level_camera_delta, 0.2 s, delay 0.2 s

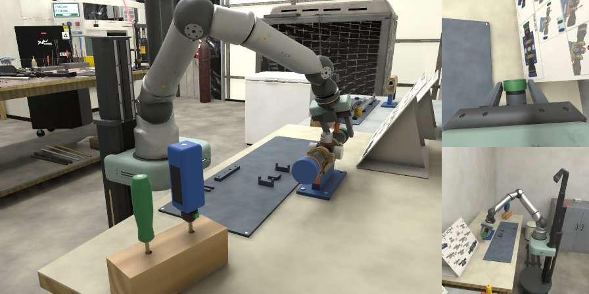R 354 282 1030, 41 88 25, 83 -25 -50, 55. Base. Camera 378, 0 30 96, 100 2 0

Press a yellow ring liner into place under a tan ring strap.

R486471492 B500500500
